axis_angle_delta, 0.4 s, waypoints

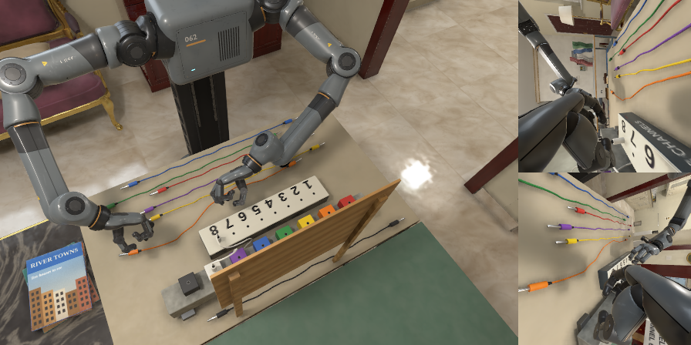R 511 -414 967, 65 4 -76, -25 95 -17, 13, tips 17 26 107, 26 67 109, 6 44 75, -13 40 67. L 506 -146 953, 66 -42 -63, 45 88 -12, 13, tips 17 -26 108, 26 -67 109, 6 -44 75, -13 -40 67. Base. Camera 931 -297 1896, -44 26 -86, 47 88 3

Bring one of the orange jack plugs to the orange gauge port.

right position: -1.6 -0.8 -2.8; rotation: -0.58 0.69 0.44 21.9; gripper: 1.3; thumb: 0.0 0.0 0.0; index: 0.0 0.0 0.0; middle: 0.0 0.1 0.0; ring: 0.0 0.0 0.0
left position: -2.9 6.4 0.0; rotation: 0.61 0.26 -0.75 28.4; gripper: 1.3; thumb: 0.0 0.1 0.0; index: 0.0 0.0 0.0; middle: 0.0 0.1 -0.1; ring: 0.0 -0.1 -0.1
base: 0.0 0.0 0.0
